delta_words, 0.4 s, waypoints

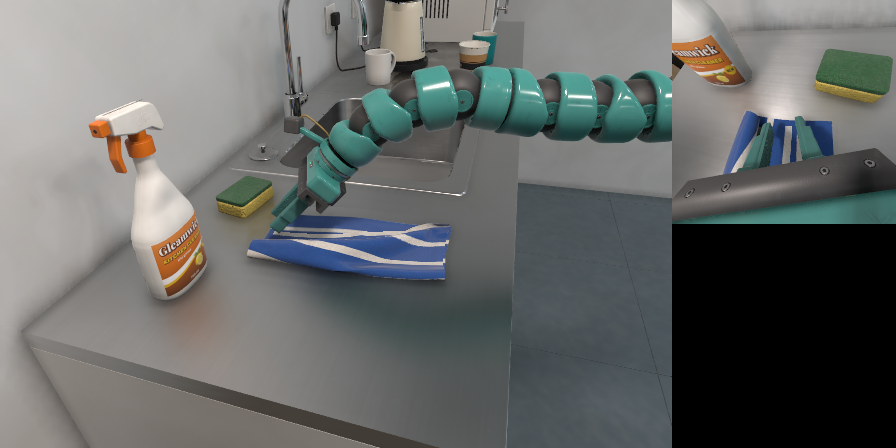R -114 405 648, -71 70 -4, -5 0 100, 31. Camera 1350, -3 55 84, 100 5 0

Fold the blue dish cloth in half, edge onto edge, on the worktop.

R down 15 tipaway 0
